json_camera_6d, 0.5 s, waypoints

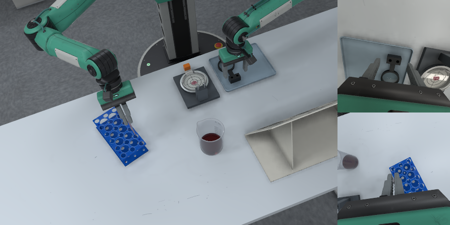R -133 24 1291, 31 81 49, -93 37 -3, 5. L 247 -154 1485, 12 56 82, -94 34 -9, 68. Camera 1962, -12 -57 -82
{"right": {"position": [-0.133, 0.024, 1.291], "rotation": [0.205, 0.448, -0.870, -0.927, 0.373, -0.026], "gripper": 0.005}, "left": {"position": [0.247, -0.154, 1.485], "rotation": [0.329, 0.753, -0.570, -0.936, 0.339, -0.093], "gripper": 0.068}}

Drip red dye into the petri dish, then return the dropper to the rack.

{"right": {"position": [-0.129, 0.045, 1.323], "rotation": [0.205, 0.448, -0.870, -0.927, 0.374, -0.026], "gripper": 0.003}, "left": {"position": [0.247, -0.154, 1.485], "rotation": [0.329, 0.753, -0.570, -0.936, 0.339, -0.093], "gripper": 0.068}}
